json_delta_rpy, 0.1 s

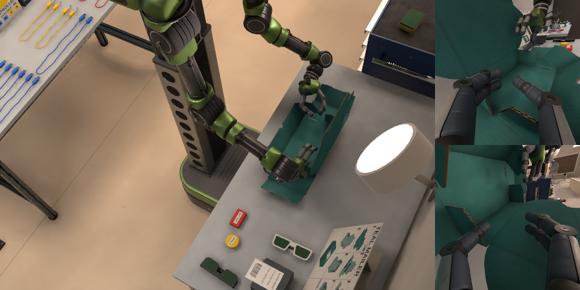R 481 -108 119, 8 88 -47, 3 47 88, 60, tips 0 -39 146, 12 38 147, -12 38 147. L 411 96 96, 61 -78 -13, -79 -57 -23, 16, tips 0 16 145, 12 -16 146, -12 -16 146. Base. Camera 821 -954 1832, -34 37 -86, 85 51 -12

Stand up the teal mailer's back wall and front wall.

{"right": {"grip": 0.53}, "left": {"position": {"x": 7.8, "y": -0.3, "z": -1.5}, "rotation": {"roll": 0.0, "pitch": 0.1, "yaw": 0.2}, "grip": 0.18}}
